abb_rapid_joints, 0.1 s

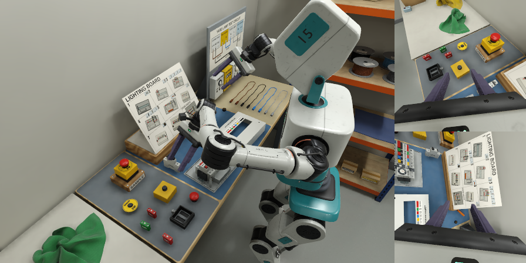R joints 107 50 -67 123 -98 96 5, 476 -168 318, 66 12 -74, 71 -43 56, 66. L joints 111 30 -109 102 -104 101 126, 525 252 149, 32 52 -79, 85 -52 0, 68. Torso joints 338. Base. Camera 167 886 926, 29 -71 -65, -93 -37 -2
T_ROB_R: MoveAbsJ [107.4,49.7,-66.7,123.1,-98.3,95.8,5.3], vmax, fine, tool0;
T_ROB_R: g_MoveTo 66.2;
T_ROB_L: MoveAbsJ [111.4,30.4,-109.3,102.4,-103.9,101.3,125.6], vmax, fine, tool0;
T_ROB_L: g_MoveTo 67.6;
Set_torso [338.0];
Set_base [0.0,0.0,0.0];

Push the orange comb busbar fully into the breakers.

T_ROB_R: MoveAbsJ [107.5,49.6,-66.7,123.0,-98.3,95.9,5.3], vmax, fine, tool0;
T_ROB_L: MoveAbsJ [111.4,30.6,-109.3,102.6,-104.0,101.1,125.6], vmax, fine, tool0;
Set_base [0.0,0.0,-2.5];
